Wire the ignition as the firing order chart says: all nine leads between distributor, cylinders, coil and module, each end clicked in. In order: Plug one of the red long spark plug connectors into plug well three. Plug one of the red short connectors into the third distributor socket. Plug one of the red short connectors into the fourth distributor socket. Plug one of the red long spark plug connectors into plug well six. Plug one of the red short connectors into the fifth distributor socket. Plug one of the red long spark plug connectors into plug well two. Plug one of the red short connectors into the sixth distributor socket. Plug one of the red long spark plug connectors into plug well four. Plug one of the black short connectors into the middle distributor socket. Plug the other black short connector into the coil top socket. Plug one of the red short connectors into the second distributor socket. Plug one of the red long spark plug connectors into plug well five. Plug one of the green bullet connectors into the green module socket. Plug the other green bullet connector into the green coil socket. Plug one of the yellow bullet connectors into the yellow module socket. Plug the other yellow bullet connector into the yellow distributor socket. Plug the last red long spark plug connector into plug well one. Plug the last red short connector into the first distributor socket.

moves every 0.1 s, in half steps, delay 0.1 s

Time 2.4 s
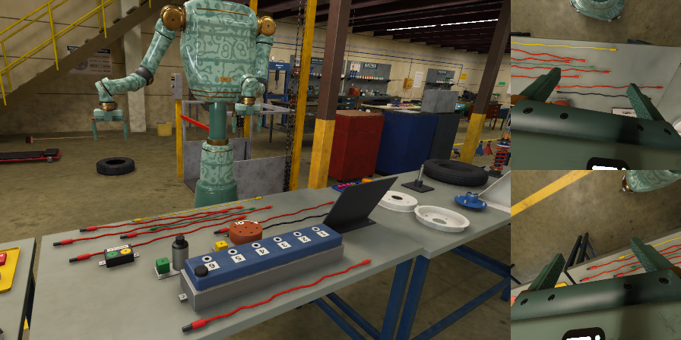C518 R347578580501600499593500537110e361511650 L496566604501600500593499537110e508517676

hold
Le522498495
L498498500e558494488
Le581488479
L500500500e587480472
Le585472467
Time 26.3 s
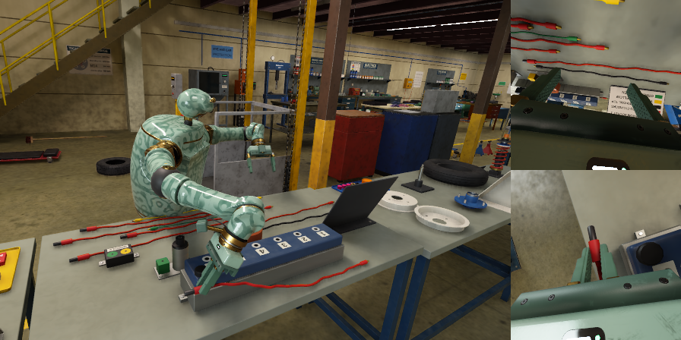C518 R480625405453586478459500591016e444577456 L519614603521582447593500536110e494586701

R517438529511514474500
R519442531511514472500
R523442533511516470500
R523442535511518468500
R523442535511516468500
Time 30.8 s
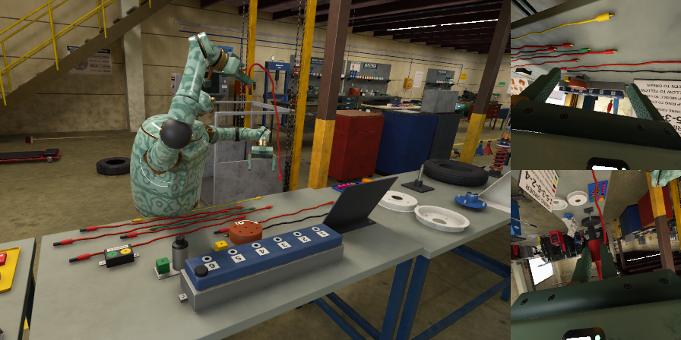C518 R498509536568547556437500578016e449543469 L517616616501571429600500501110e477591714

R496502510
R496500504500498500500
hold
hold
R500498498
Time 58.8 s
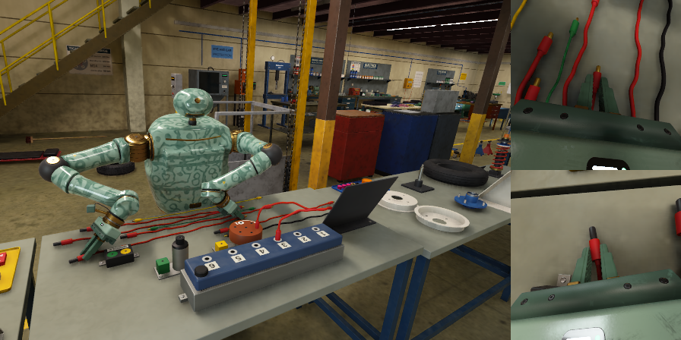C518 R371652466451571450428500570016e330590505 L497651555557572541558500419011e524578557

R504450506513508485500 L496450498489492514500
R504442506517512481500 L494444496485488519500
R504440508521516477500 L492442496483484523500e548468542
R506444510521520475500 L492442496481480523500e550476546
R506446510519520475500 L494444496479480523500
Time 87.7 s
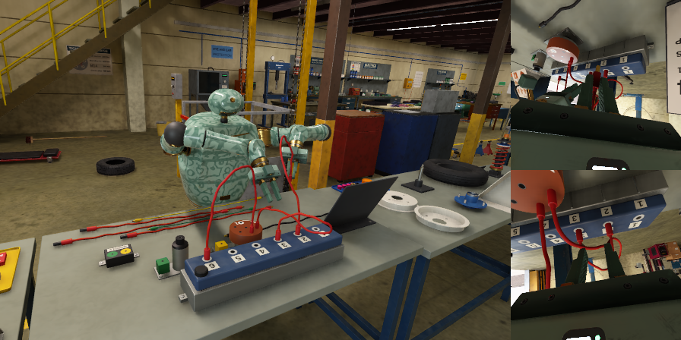C518 R525607501541570441582500557028e435555521 L544599542486571431598500480011e593567641

R398502506502488502500 L436508449498490500500
R398502502500486500500 L434510447500492500500e463476415
R400502492500486500500 L432508445500492500500
R401502480502486502500 L430508443498490500500
R407502468502486502500 L428510441498490500500
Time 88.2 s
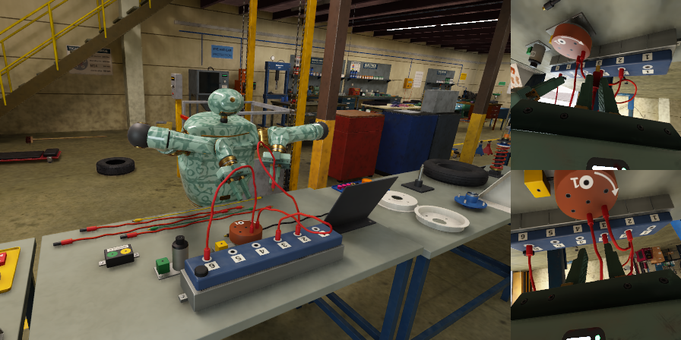C518 R498607501548570447574500567028e404557517 L526601527493571430599499489011e583561618

R410504456500484502500 L425510439500490500500
R412504450500484502500 L423510437500490500500
R414502449500486502500 L423512437498490500500
R426500455500488500500 L433518439498492500500
R440500462500490500500 L447524438500494500500
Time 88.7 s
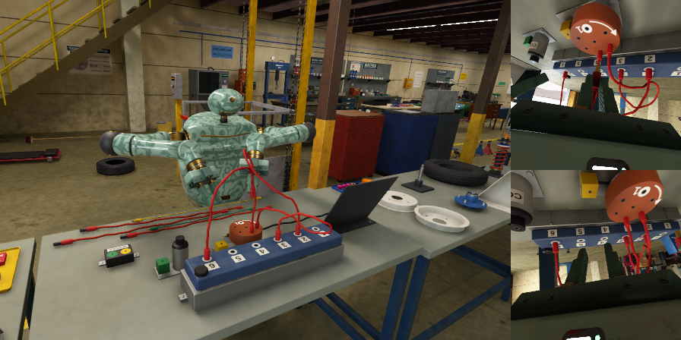C518 R475608489554571455564500577028e375568524 L505605509500571429600499499011e564560595

R461500476500492502500 L467536437500496502500
R479500487 L484546441498498502500
R492500494500498500500 L496550446498498500500
L500552452
L501544466
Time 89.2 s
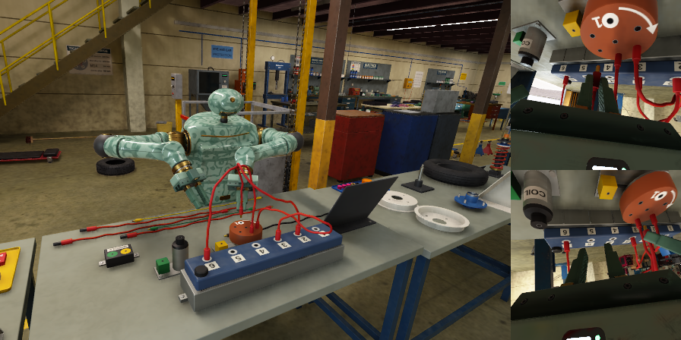C518 R467608484557571458559500581028e367572529 L499616493502571429600500503011e549569583

L503534480e488518492
Re502492500 L504522492e494508496
L502510498
L502504502
hold
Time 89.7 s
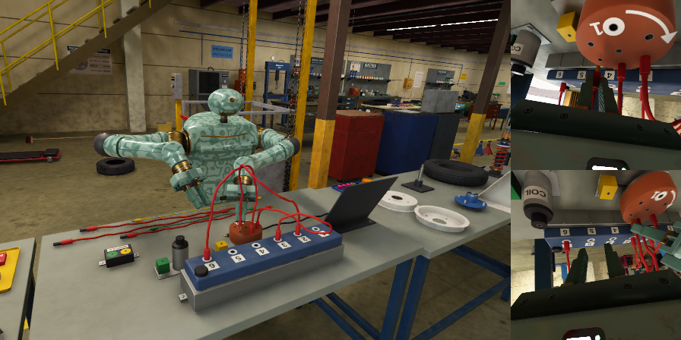C518 R467608484557571458559500581028e367571529 L499623489502570429600499502011e546574581

hold
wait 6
L502504500
L502510498498500500500
L500512498
L500512500
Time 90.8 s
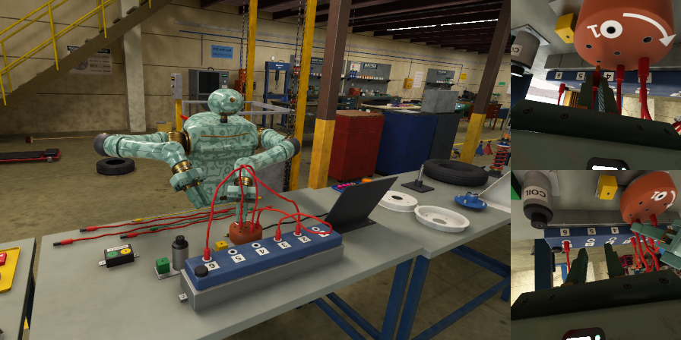C518 R467608484557571458559500581028e367571529 L500624489502570429600500503011e546575581

L500514502
L500514502
L500510502
hold
hold
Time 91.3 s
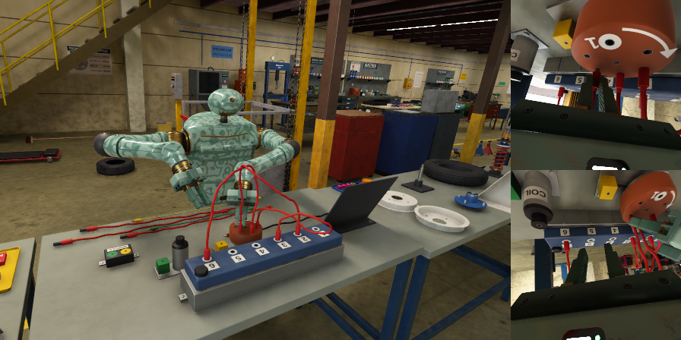C518 R467608484557571458559500581028e367571529 L499628489502570428600500502011e546577581

hold
L500512500502500500500
L500522500504500500500
L500528498506500502500
L500528498508500502500
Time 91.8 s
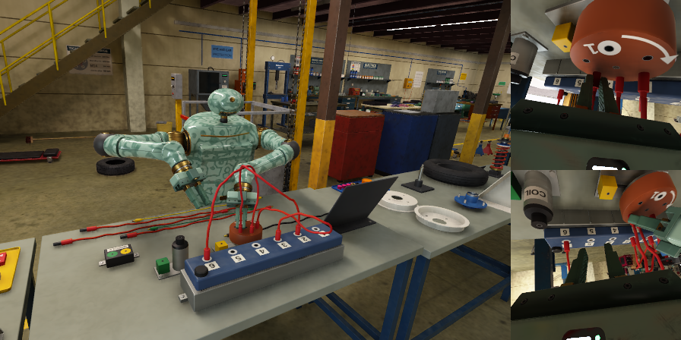C518 R467608484557571458559500581028e367571529 L499629488502570429600500502011e546578581

L500534498
L500536498
L502528498506500500500
L502518500506500500500
L502516500
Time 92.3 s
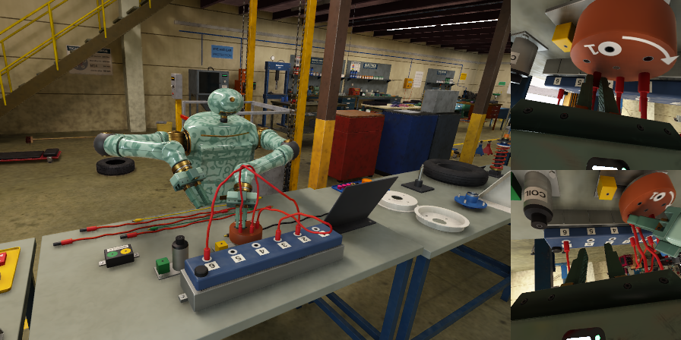C518 R467608484557571458559500581028e367571529 L499629489502570428600500503011e545579581

hold
L500516500504500500500
hold
hold
L500506500502502500500
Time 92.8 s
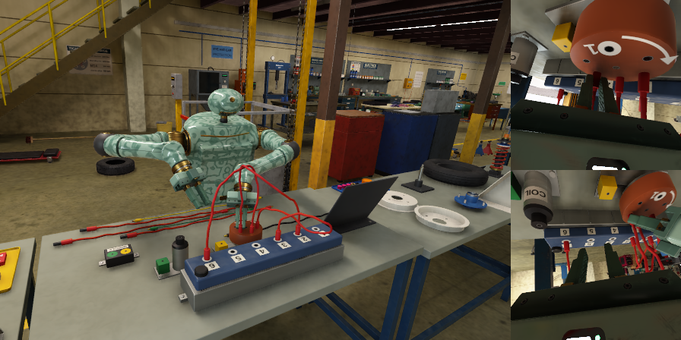C518 R467608484557571458559500581028e367571529 L499629489502570428600500503011e546579581

L500498500
L500496502500500500500
hold
L500496502500500500500
hold
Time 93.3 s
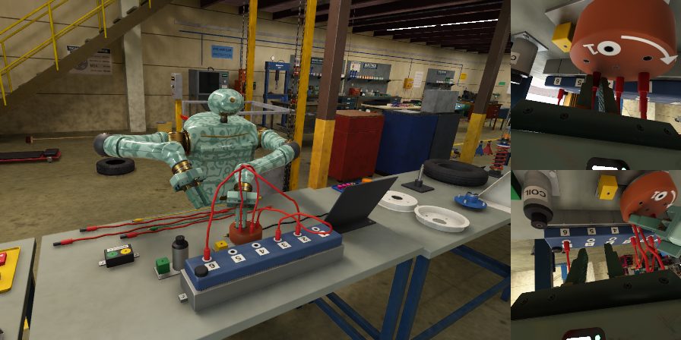C518 R467608484557571458559500581028e367571529 L499629489502570428600500502011e546579581

hold
L500496502500500500514
hold
hold
hold
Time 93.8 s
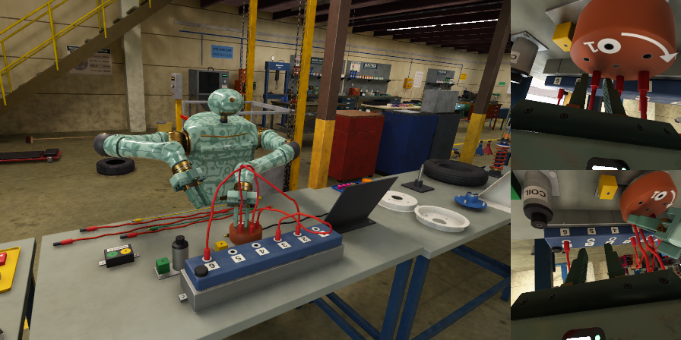C518 R467608484557571458559500581028e367571529 L499629489502570429600500502025e546578581

hold
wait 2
L500496504
L498488510
L499474524
L500460538e523462513
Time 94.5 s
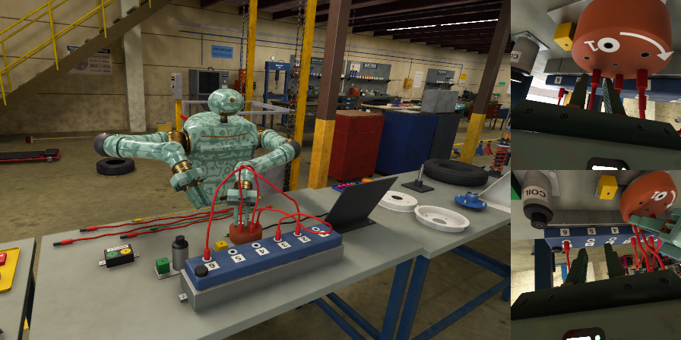C518 R467608484557571458559500581028e367571529 L499627490502570429600500502025e547578581

L500446550
R496500502500500502500 L500438560
R488504504502496506500 L505444566504502500500
R478508509506490512500 L507460566508506500500
R464512511511484518500 L511482562514508499500
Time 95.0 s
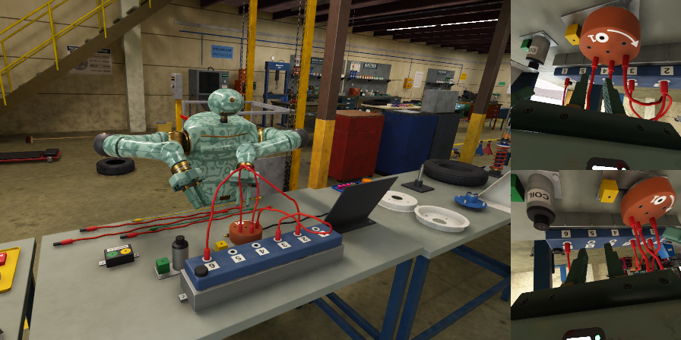C518 R465609484556573461557501582028e366571529 L500613505501571430600500501025e555566587

R457514514515482521500 L516500559516510499500
R453516516515480525500 L518512557518512499500
R451516518513478527500 L518516557520512499500
R449518518513476527500 L518518557520512499500
R449518516513476529500 L518518555520512497500
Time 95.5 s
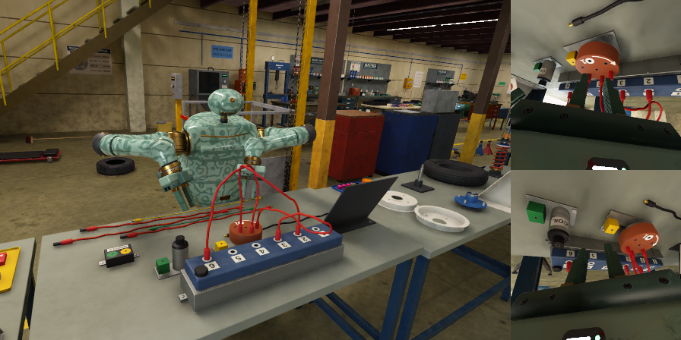C518 R453613488543588480541501591028e364571531 L504614521495581441600500491025e564562594

R449518514511478530500 L518518555520512497500
R451518516509478530500 L518518557520512497500
R449518516507478532500 L518518557518512497500
R449518516507478532500 L518516555518512495500
R451518514505478532500 L520516555520514495500
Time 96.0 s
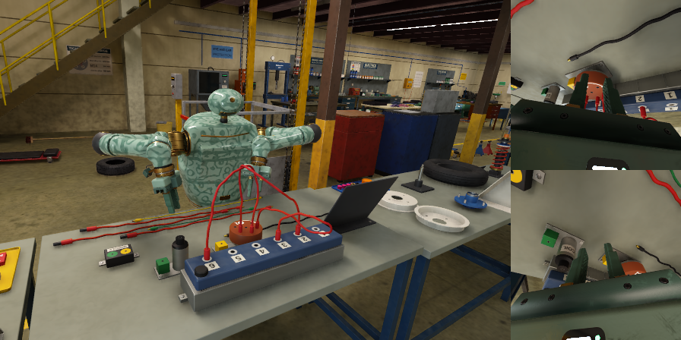C518 R439618492520598495520501598028e365570530 L509619536491590457598500480025e572562601

R451516514503478532500 L518516553520514495500
R455514514503480530500 L518516551522514493500
R457514514501480528500e504492500 L518514549526516491500
R461514514501482526500e502492502 L516514545528518491500
R462514512499484524500e500496502 L516512541530520489500
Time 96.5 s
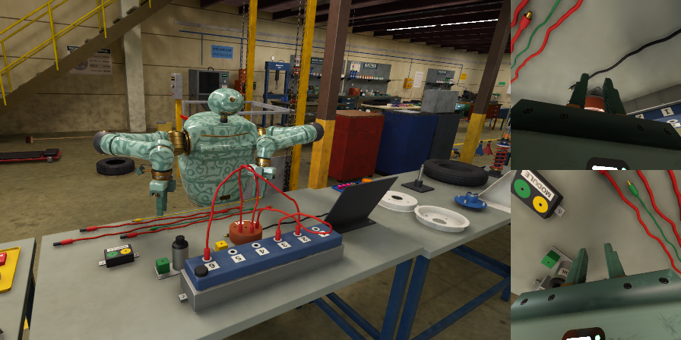C518 R427622496494600499499501600028e366569530 L514624550492597478594500466025e575561606

R464514511499484524500 L516512541529522487500
R464512511499482522500 L514510539529520485500
R464510511497482522500 L514508541527520483500
R462512512497484522500 L514510541527522483500
R464512511497484522500 L516512539527520483500
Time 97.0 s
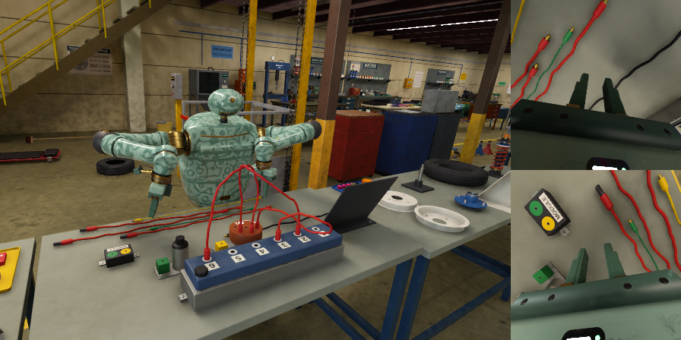C518 R417626499473596495483501599028e365569530 L518627561503600505585500448025e572558603

R464514511495484522500 L516510537525520481500
R464512511493484522500 L514510539525522481500
R465512513493484522500 L512510542525522479500
R467512513493484522500 L514510539523520477500
R464512511493484522500 L514510539523520477500
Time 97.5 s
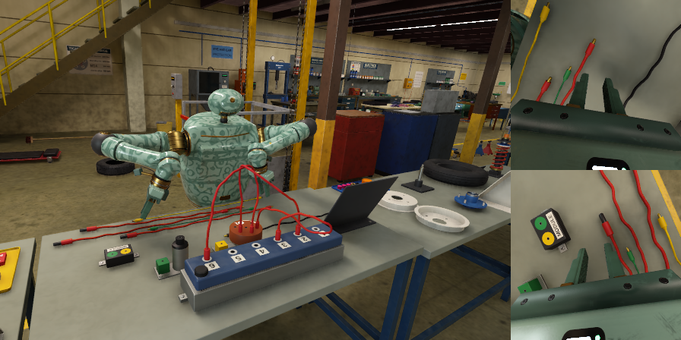C518 R407630502456588484468501595028e363571532 L522630571524594526573500432025e565555598

R464512511493484522500 L514510539523520477500
R465514513493482520500 L512510538521520477500
R465516513491484520500 L512512538519520475500
R466518511491484520500 L512516538517520475500
R474522509491486516500 L509520532513516479500
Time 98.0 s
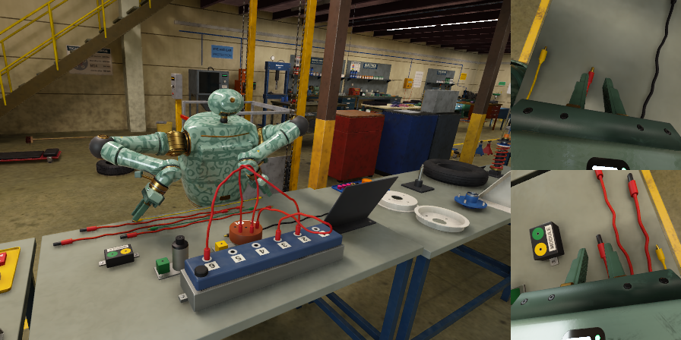C518 R397634505443576469453500588028e360575534 L526634582550579536559500419025e554552591

R480524509492490510500 L507524524511512486500
R488524506496496506500 L505524514508508492500
R494520502498498504500e500516500 L500520506502504496500
R498510500e500512500 L500510502
hold
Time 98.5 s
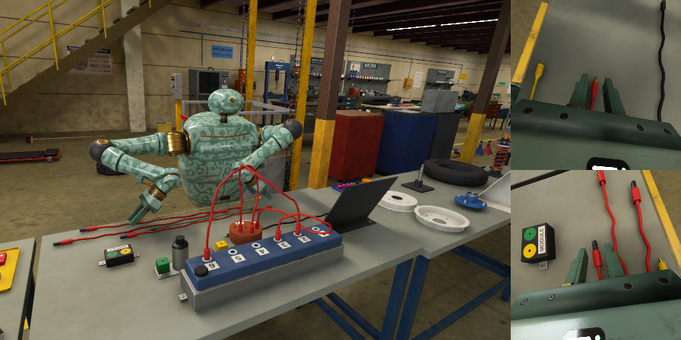C518 R394640506440570462447500585028e358579535 L527640586560571537552500414025e547556586

hold
hold
R502510498 L500512498
R506524496 L502524496500498500500
R506538496 L502536494
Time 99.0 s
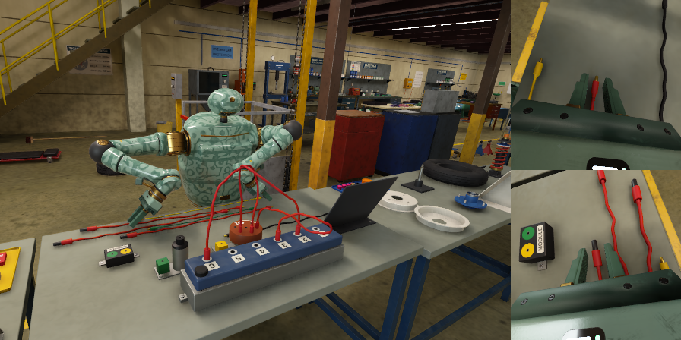C518 R394642506440570462447500585028e358580535 L527641586560571537552500415025e547557585

R506542496502500498500 L502544494500498500500e502544488
R504538498e510516492 L500540496500498500500e504542490
R502530500 L500530498
R500520502500498500500 L500518500
R500510502 L500510502
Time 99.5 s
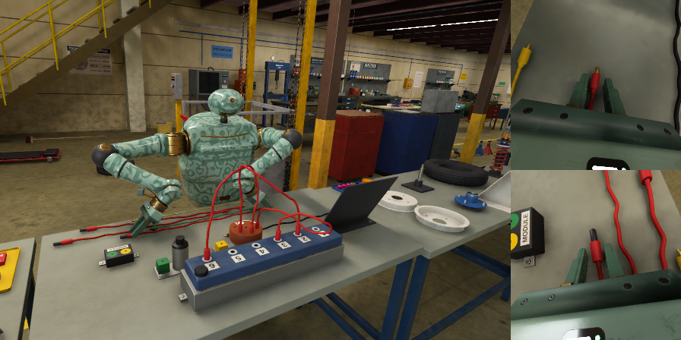C518 R395652505440571463447500585028e362583532 L528651584560571538553500415025e547566583

R500504502500500500500
hold
L500500500
hold
R500500502500500500472 L498500500500500500475
hold
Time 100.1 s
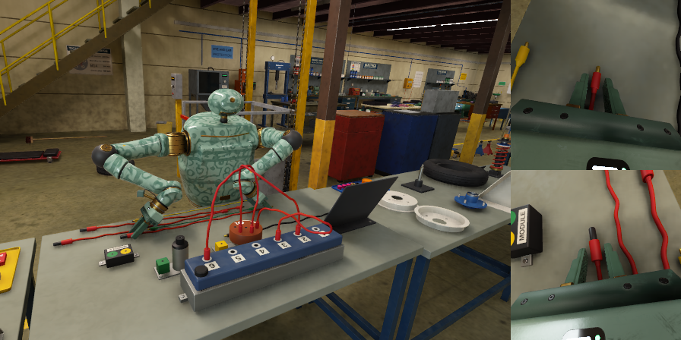C518 R395653505440571463447500585028e362583531 L528652585560571538553500415023e547568583

hold
R500500498
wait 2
R500498498
R502490496500500496500 L500492500498500502500
R506478496502500494500 L500480500496500506500
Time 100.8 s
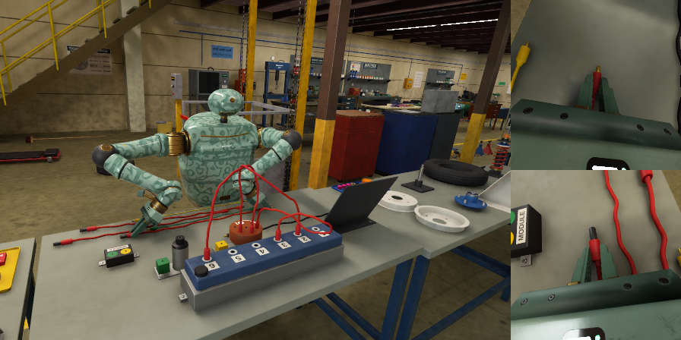C518 R395653505440571463447499585015e362583531 L527652585560571538553500415011e547568582

R510464494506504490500 L498462500492496510500
R514452491509508484500 L496450498491492514500
R516444487513512477500 L494446496487488521500
R519442485515516475500 L492442498483484523500
R519442485513518473500 L492444498483482523500e554468550
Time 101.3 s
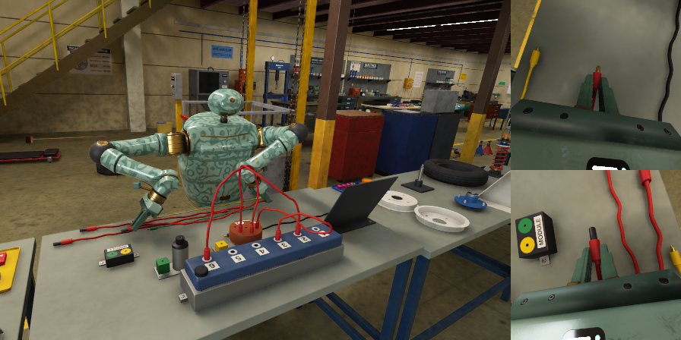C518 R398642502448580471452500587015e358580535 L526642584549580534558500418011e555559589

R519444485513518471500 L492446496481480523500
R519446485513520469500 L490448496479480523500
R521448487511520472500 L490446496479480523500
R523448487509520472500 L490448494479480523500
R531446485507520470500 L488448488479480521500
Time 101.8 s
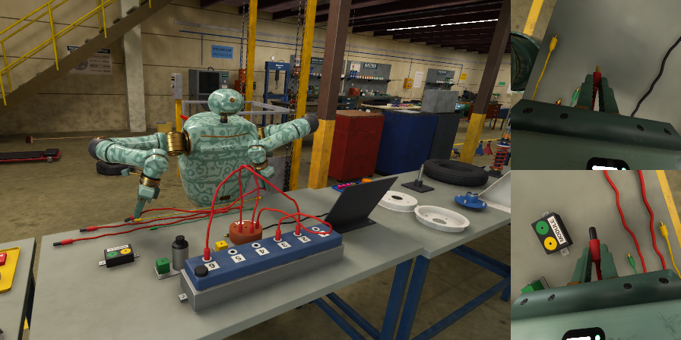C518 R404627498468594489468500595015e357577537 L524627583524594524571500430011e569550604

R545446482507520470500 L485448475477482519500
R559448480507518470500 L480448459477482519500
R577448475505516470500 L478450443477482519500
R589448472503516470500 L473450433477484517500
R595446472501516472500 L473450429475486515500
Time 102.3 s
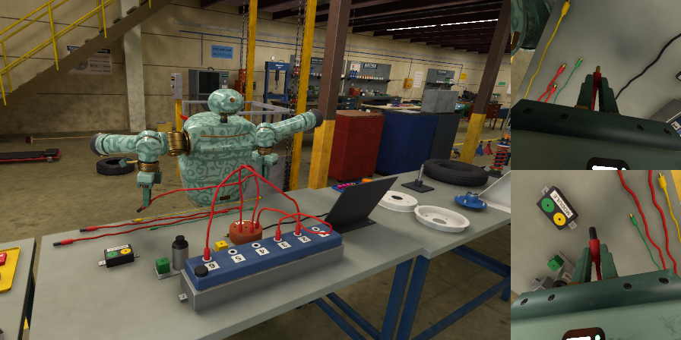C518 R418613493494600500486500599015e362571533 L519613574503600506583500444011e574546614

R595446474501516470500e545468474 L473450429473484515500
R597448474501516470500 L471450427473484515500
R597450474499516470500 L471452427473486513500
R599458472499516468500 L471462425473486513500
R601466472497518468500 L471474423471484513500
